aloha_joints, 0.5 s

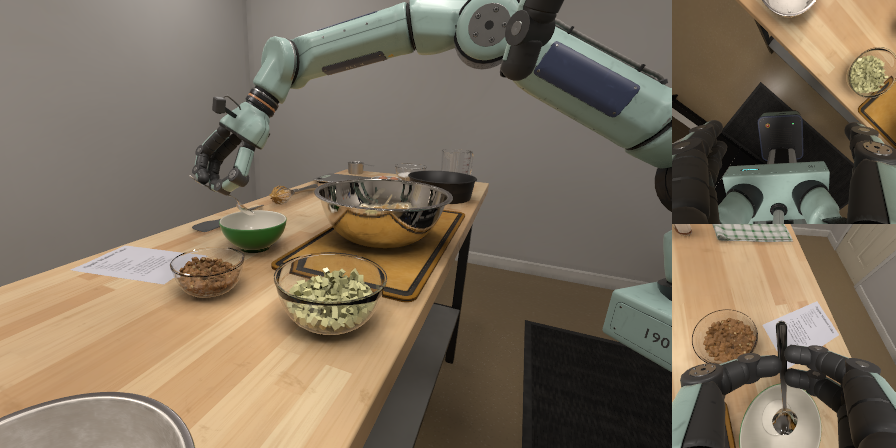R joints 23 43 -21 49 9 62 -2, 772 -644 162, 57 3 -82, 38 -90 22, 2, tips 0 -14 158, 15 10 160, -15 12 160. L joints -44 36 -5 63 -51 116 91, 528 -61 360, 0 0 -100, 0 -100 0, 152, tips 0 92 177, 15 -91 178, -15 -91 178. Torso joints 525. Camera 764 101 320, -30 -90 -31, -95 32 1
[-0.761, 0.626, -0.081, 1.094, -0.893, 2.022, 1.596, 1.00, 0.000, 0.092, 0.177, 0.015, -0.091, 0.178, -0.015, -0.091, 0.178, 0.403, 0.757, -0.368, 0.856, 0.163, 1.077, -0.040, 0.01, 0.000, -0.014, 0.158, 0.015, 0.010, 0.160, -0.015, 0.012, 0.160, 0.525]

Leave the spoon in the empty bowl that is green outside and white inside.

[-0.761, 0.625, -0.081, 1.095, -0.893, 2.021, 1.596, 1.00, 0.000, 0.092, 0.177, 0.015, -0.091, 0.178, -0.015, -0.091, 0.178, 0.421, 0.773, -0.352, 0.986, 0.214, 0.891, -0.043, 0.00, 0.000, -0.011, 0.156, 0.015, 0.008, 0.160, -0.015, 0.009, 0.158, 0.525]
